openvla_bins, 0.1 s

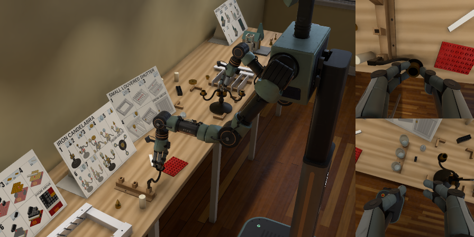R 240 -175 2399, -33 71 62, 15 -61 78, 35, tips 0 -26 146, 12 26 147, -12 25 146. L -80 215 2098, -5 88 47, 45 -40 80, 16, tips 0 17 144, 12 -17 147, -12 -17 146. Base. Camera 1424, 0 -84 -54

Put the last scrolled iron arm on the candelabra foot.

128 128 128 128 128 128 70 128 128 128 128 128 128 128 128 128 133 119 121 130 121 126 3 128 128 128 128 128 128 128 128 128 128 128 128
